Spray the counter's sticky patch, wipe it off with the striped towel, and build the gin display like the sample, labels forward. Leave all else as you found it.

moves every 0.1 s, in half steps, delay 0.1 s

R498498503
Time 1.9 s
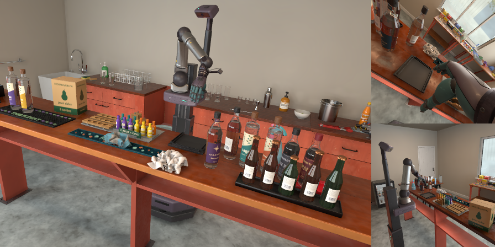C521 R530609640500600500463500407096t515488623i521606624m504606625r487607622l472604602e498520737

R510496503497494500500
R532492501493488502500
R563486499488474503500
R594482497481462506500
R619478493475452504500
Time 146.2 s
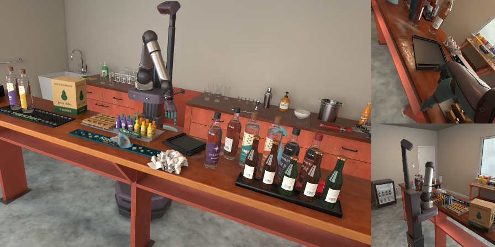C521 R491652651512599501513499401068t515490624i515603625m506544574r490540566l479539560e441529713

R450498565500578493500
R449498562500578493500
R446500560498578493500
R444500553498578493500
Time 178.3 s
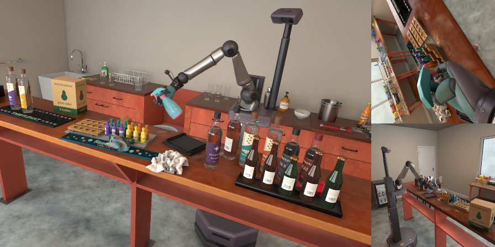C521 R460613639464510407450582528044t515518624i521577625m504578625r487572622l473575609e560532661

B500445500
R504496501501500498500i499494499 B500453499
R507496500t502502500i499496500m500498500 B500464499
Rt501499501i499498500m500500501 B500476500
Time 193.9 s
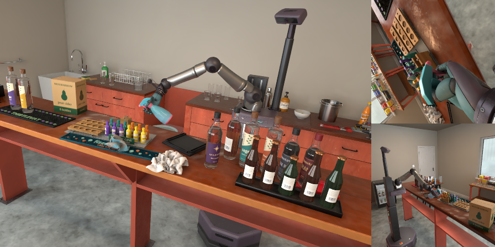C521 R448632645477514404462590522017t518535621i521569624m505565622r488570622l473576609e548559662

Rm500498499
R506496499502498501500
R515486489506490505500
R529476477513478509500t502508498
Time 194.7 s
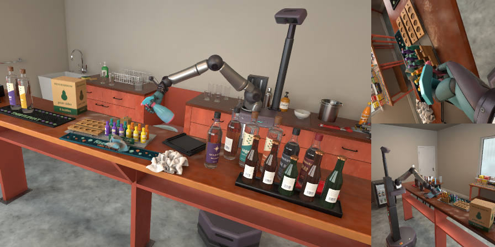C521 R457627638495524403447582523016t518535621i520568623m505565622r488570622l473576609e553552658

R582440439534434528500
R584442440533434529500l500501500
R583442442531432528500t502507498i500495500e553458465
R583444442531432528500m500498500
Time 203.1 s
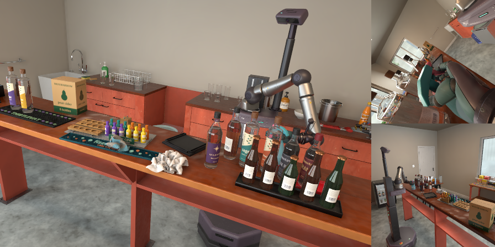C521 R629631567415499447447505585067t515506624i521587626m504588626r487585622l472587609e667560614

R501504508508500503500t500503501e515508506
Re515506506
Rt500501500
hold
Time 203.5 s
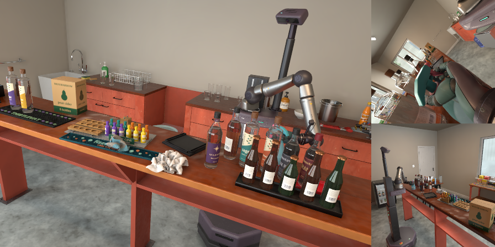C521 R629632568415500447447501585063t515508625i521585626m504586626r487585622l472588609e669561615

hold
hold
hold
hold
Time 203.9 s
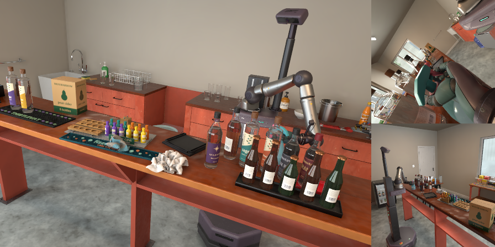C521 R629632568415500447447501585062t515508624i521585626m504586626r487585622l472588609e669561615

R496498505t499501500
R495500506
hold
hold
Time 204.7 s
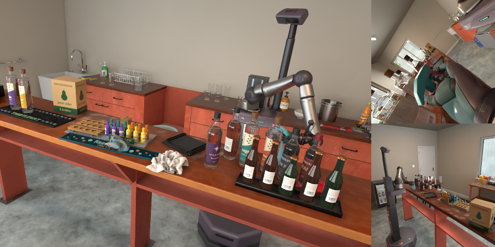C521 R629632568415500447447501585063t515508624i521586626m504586626r487586622l472588609e669561615

R519498519503492502500t500476496l500513495
R541498532506484505500t500487497l500509496e537498534
R569498551508476506500t500499500e559496558
R584496564507470508500t500504502r500501500e564492572
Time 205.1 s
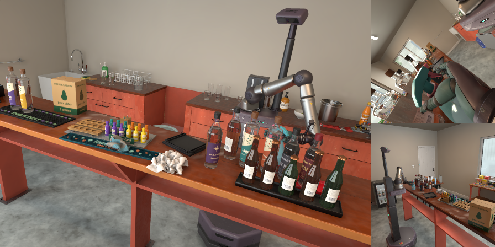C521 R632632571418500443443498582096t515484622i521604625m504605626r487605622l473602604e674560619

R576482566502470504500
R550464557496474499500
R515440541481484489500
R489422529467492478500
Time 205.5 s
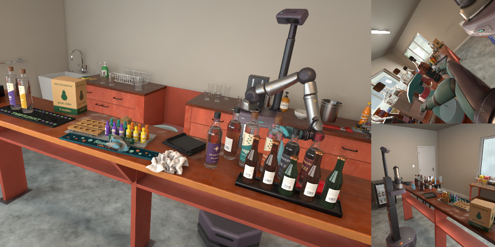C521 R645629580428499430430496572096t515489623i521604625m504605626r487606622l472604602e678554630

R472414521456498468500
R463414520452502464500
R459418519447506461500
R455422517441508459500
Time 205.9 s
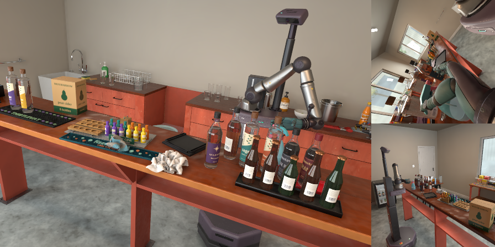C521 R641616584429495430431524568096t515489623i521604625m504605626r487606622l472604602e668539639

R454426516438512457500
R452432514438514457500
R453436513438516457500
R455440511438516457500
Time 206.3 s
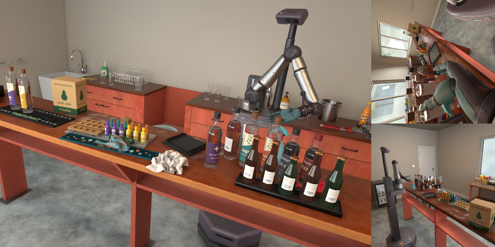C521 R633603586423489437445562557096t515489623i521604625m504605626r487606622l472604602e654527649

R457444511438518457500
R456448510439522458500
R457452508439524458500
R458454506439526458500
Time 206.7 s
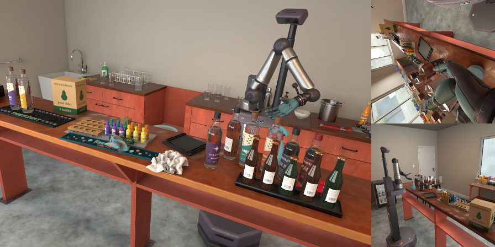C521 R626594588414489450469589534096t515489623i521604625m504605626r487606622l472604602e641520659

R458454506438526459500
R455454507440526461500
R454458506440528461500
R455460504441530462500
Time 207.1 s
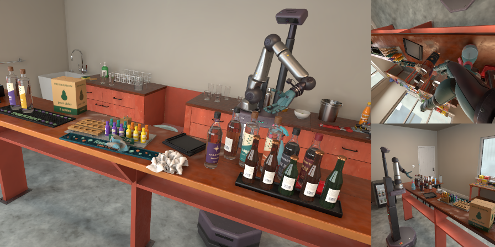C521 R619587590406496466494600503096t515489623i521604625m504605626r487606622l472604602e629517669

R456462502441532462500
R456462502443534463500
R454464501443536463500
R452464502443536463500
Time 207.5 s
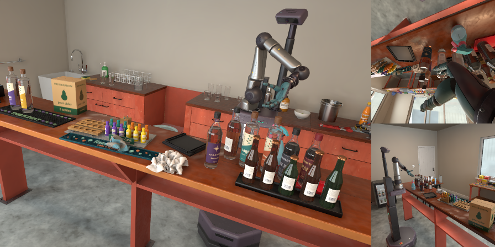C521 R611582590402509484513594470096t515489623i521604625m504605626r487606622l472604602e619517677

R450466500442538465500
R450468500443540466500
R448470499443542466500
R448472499445542467500
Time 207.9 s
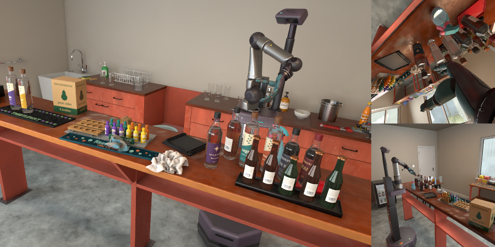C521 R604577591404526500520575437096t515489623i521604625m504605626r487606622l472604602e613518684

R447474498445542467500
R447476498445544467500
R445480497446546468500
R442482497446546468500
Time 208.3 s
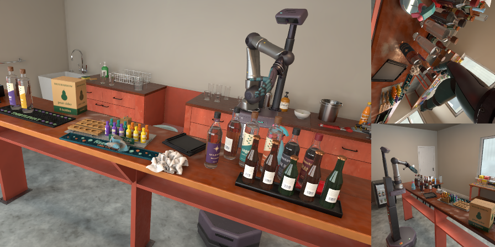C521 R596574591412546512514548413096t515489623i521604625m504605626r487606622l472604602e609519691

R441486496447548471500e488506526
R441488496447548471500
R439494495448550469500
R438498494450550470500
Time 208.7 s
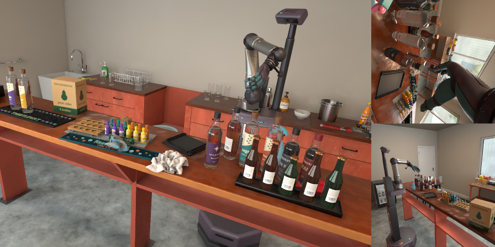C521 R587572590426565517494519402096t515489623i521604625m504605626r487606622l472604602e608520694

R436504493450550470500
R434508491450552470500
R433516490450552470500
R431522489451552472500
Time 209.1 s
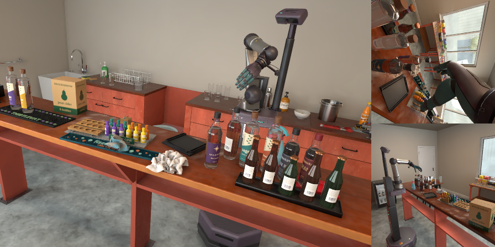C521 R577574588444581515466494406096t515489623i521604625m504605626r487606622l472604602e611520695

R431532486451554472500
R429538485454554471500
R427548484454554471500
R426556483454554471500
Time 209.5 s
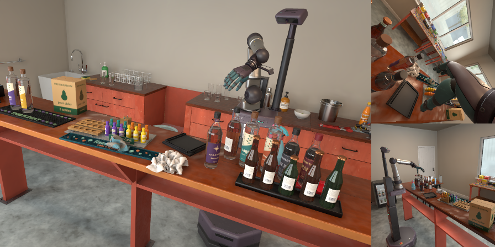C521 R566579586462592506438479425096t515489623i521604625m504605626r487606622l472604602e615518690

R425564480455556470500
R425572480455556470500
R425580477456556468500
R426588476460554470500
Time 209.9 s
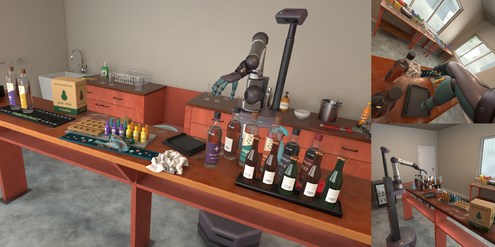C521 R555590581478597492414477454096t515489623i521604625m504605626r487606622l472604602e621517676

R431596476466548472500
R438604477475542477500e521522357
R447618478484538478500
R455628480491532478500
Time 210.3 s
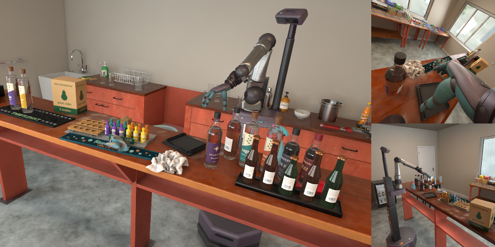C521 R544606577489597478403486483096t515489623i521604625m504605626r487606622l472604602e625519653

R467618484496526482500
R477594488499518487500
R488556493
R496526499500504497500
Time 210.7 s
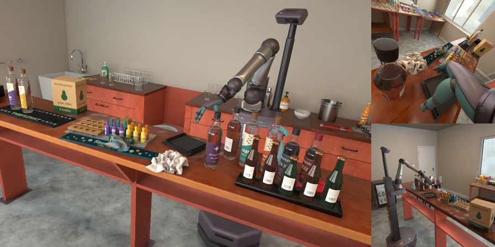C521 R539625573496597477400495497096t515489623i521604625m504605626r487606622l472604602e622526636

hold
hold
hold
hold
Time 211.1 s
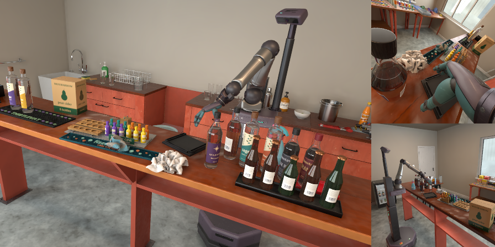C521 R539627573496597477400496498096t515489623i521604625m504605626r487606622l472604602e622526635

hold
hold
R499498502
hold
hold
R500498503
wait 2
B500498500
B500491500
B500480500
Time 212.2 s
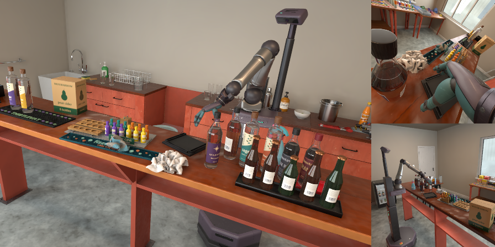C521 R538627573496597477400495498096t515489623i521604625m504605626r487606622l472604602e621526635

B500469500
B500459500
B500450500
B500443500
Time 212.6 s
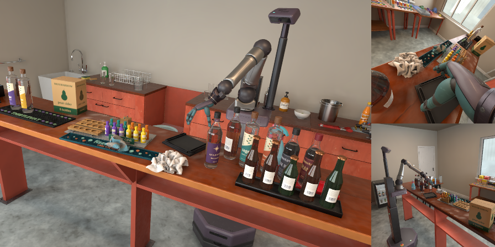C521 R523627579496597477400496498096t515489623i521604625m504605626r487606622l472604602e606526641

B500437500
B500433500
B500430500
B500429500
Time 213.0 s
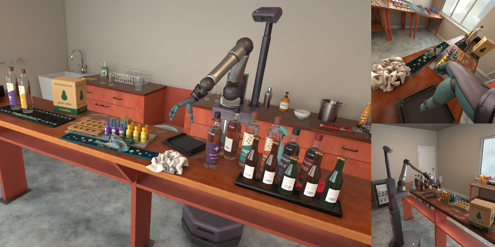C521 R498627589496597477400496498096t515489623i521604625m504605626r487606622l472604602e581526651

B500430500
B499432500
B499436500
B500441500
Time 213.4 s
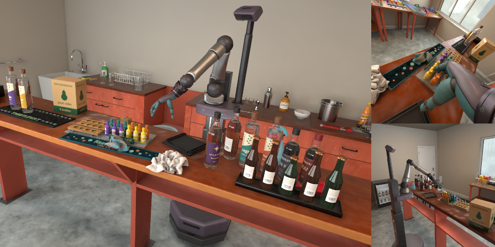C521 R471627600496597477400496498096t515489623i521604625m504605626r487606622l472604602e555526662

B500448500
B500457500
B500466500
B500476500
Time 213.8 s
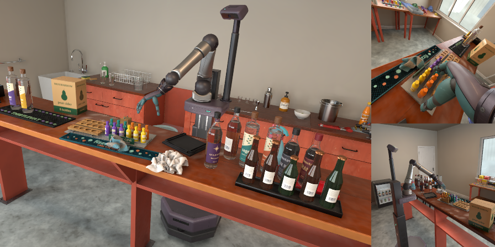C521 R453627608496597477400496498096t515489623i521604625m504605626r487606622l472604602e537526669

B500486500
hold
hold
hold
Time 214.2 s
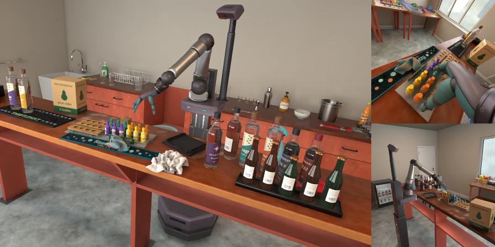C521 R451627609496597477400496498096t515489623i521604625m504605626r487606622l472604602e534526671

hold
hold
R484506488503498500500t500504501i500497501m500496500r500496500l500497502
R468512469506496499500t500508502i500498501m500499500
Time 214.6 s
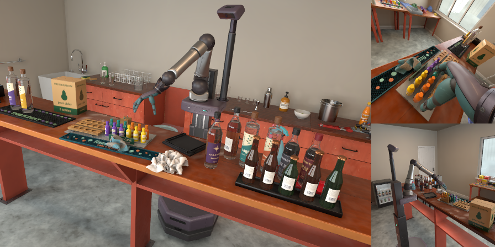C521 R451627608496597477400496498096t515489623i521604625m504605626r487605622l472604603e534526670

R443522443511492498500t500517503i500494502m500497500
R424530422516488499500t500504501i500499500m501500500
R407536407518486499500t500509502i500497501m500497500
R399540398520486497500t500492499i500502499m500498500
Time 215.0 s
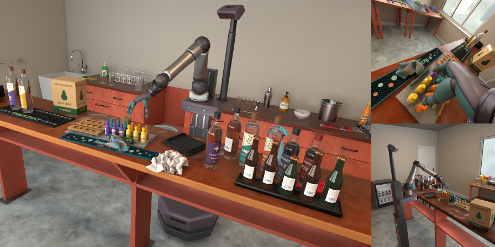C521 R440631597498599485400497492086t515499626i521598627m504603626r487602622l472601604e523533660

R398540395520486497500
R400540399518486499500t500492498
R417536414516486499500
R433532433512490501500
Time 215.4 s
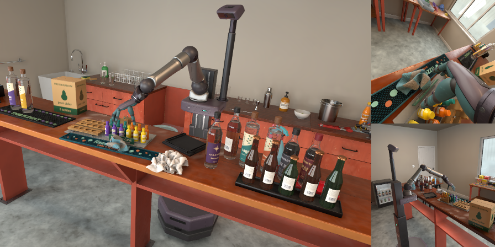C521 R423638580500600497401500484091t515493625i521597627m504601626r487602622l472601604e506549648

R461534459507494500500
R480540480
R495532494
hold
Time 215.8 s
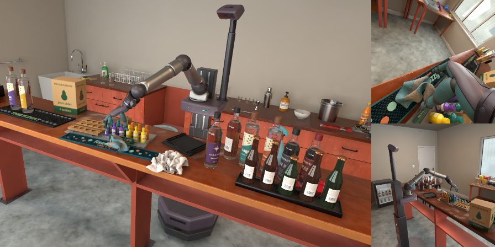C521 R418644575501600500402501481091t515493624i521597627m504601626r487602622l472601604e500558644

hold
hold
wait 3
R503498502
hold
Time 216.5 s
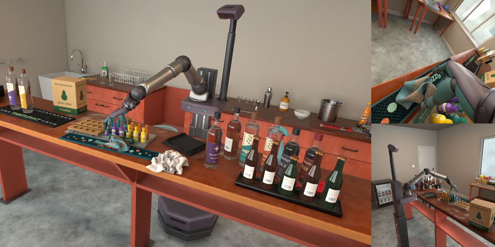C521 R418645575500600500402500482091t515493624i521597627m504601626r487602622l472601604e500559643

hold
hold
R502520501
R501542498
R501572498
